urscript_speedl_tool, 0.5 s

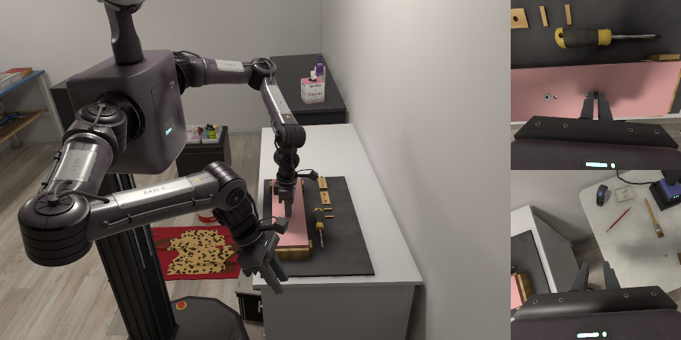R 8 640 609, 43 89 -15, -33 0 -94, 26. L 56 789 1068, 0 100 0, -18 0 -98, 7. Base. Camera 863, -4 50 87, 100 7 0

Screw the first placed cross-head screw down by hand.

speedl(in_tool([0.000, 0.000, 0.000, 0.00, 0.00, 0.00]), a=5) # right
rq_move(194) # right
speedl(in_tool([0.001, 0.001, 0.000, 0.00, -0.01, 2.24]), a=5) # left
rq_move(244) # left
set_base([0.000, 0.000, 0.000])
